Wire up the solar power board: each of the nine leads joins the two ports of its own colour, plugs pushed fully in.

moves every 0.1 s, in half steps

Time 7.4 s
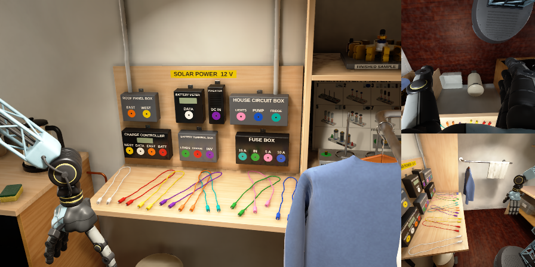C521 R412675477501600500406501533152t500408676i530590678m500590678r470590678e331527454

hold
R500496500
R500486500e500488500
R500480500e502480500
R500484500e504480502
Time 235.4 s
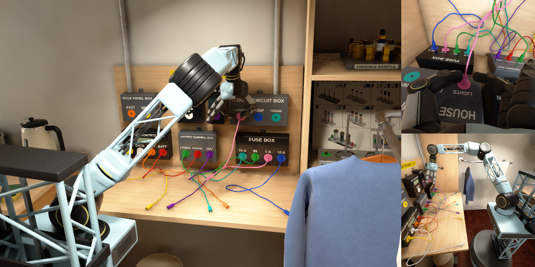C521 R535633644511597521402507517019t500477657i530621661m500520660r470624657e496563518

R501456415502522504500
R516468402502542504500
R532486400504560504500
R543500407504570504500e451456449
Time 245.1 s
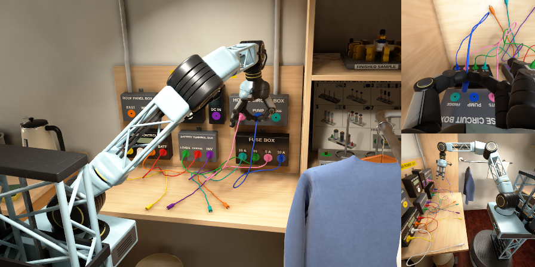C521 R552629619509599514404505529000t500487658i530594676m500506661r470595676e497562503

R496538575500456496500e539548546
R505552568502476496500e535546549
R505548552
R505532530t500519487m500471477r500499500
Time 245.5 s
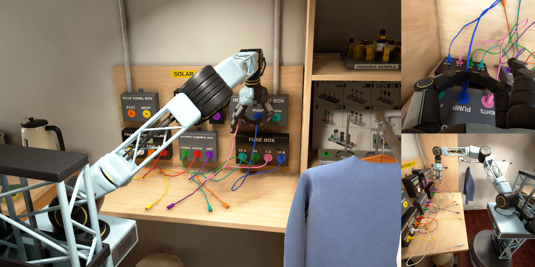C521 R553638631509598515401507513000t500487658i530594676m500506661r470595676e503571512

R501512512500500500500t500521485m500468474
R503508506500500500500t500520486i500499500m500470476
Rt500517489i500496502m500474481r500497502
Rt500514491i500493503m500479485r500494503
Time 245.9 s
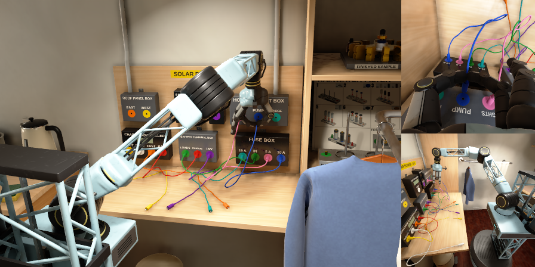C521 R553640633509598515401507513000t500487659i530592677m500506661r470593677e504572515

Rt500511494i500496502m500483489r500495502
Ri500499500r500499500
Rt500511493i500503499r500503499
Ri500504498r500504498
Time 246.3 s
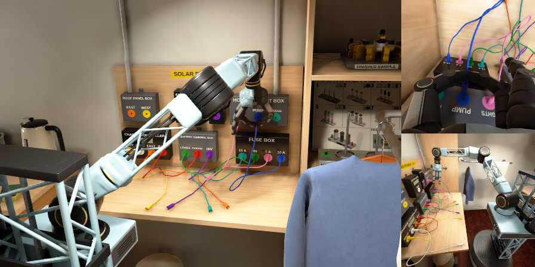C521 R553640633509598515401507513000t500486659i530591678m500506661r470591678e504572514

Rr500504499
Ri500503499
Rr500502499
hold
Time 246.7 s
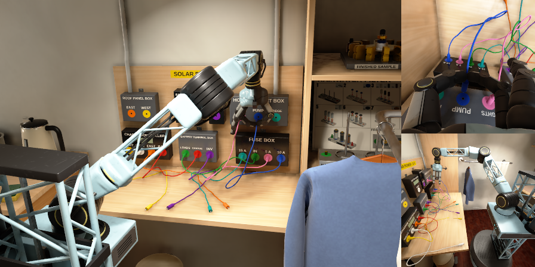C521 R553640633509598515401507513000t500486659i530594677m500506661r470594677e504572514

hold
hold
hold
hold
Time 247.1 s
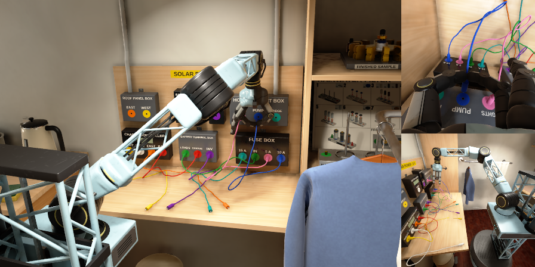C521 R553640633509598515401507513000t500486659i530595677m500506661r470594676e504572514

hold
hold
hold
hold
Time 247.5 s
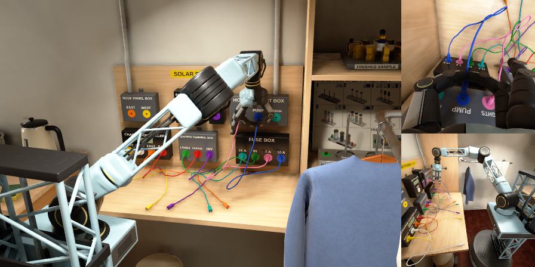C521 R553640633509598515401507513000t500486659i530595677m500506661r470594676e504572514

hold
hold
hold
hold
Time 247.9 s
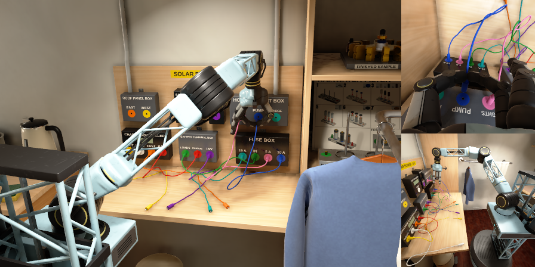C521 R553640633509598515401507513000t500486659i530595677m500506661r470594676e504572514

hold
hold
hold
hold
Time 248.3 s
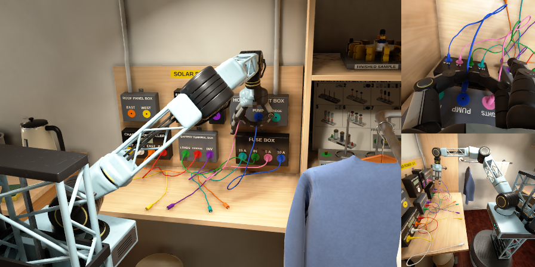C521 R553640633509598515401507513000t500486659i530595677m500506661r470594676e504572514

hold
hold
R501494512496496500500
R504490522490492501500
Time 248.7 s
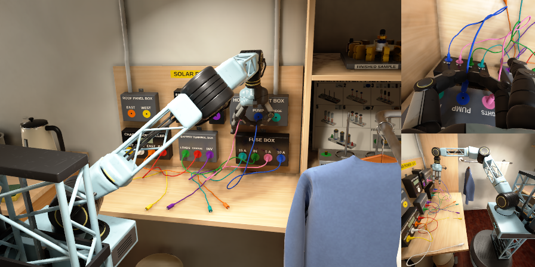C521 R553639634508599514401507511000t500486659i530595677m500506661r470594676e504572515

R505492528490492501500t500512492m500481487
R506496523t500514491m500478485
R506496518i500499500m500479485r500499501
R506498516t500511493m500483488
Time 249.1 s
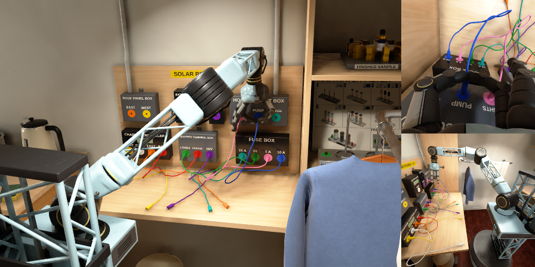C521 R554638638507599511401506509000t500486659i530594677m500506661r470594676e505575524

R502500518
R501500514
Ri500501500
Rt500512492m500481487r500501499
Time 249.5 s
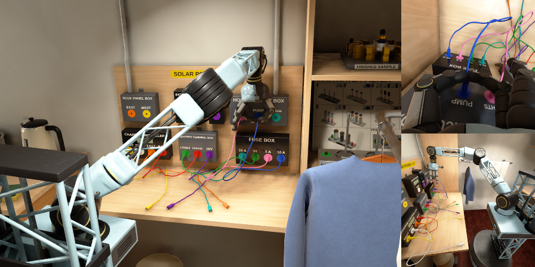C521 R555638640508599511401507509000t500486659i530594677m500506661r470593677e505576526

R498500504t500514491m500478485
Rt500516489m500475482
Rt500518488m500473479
Rt500520486m500470476
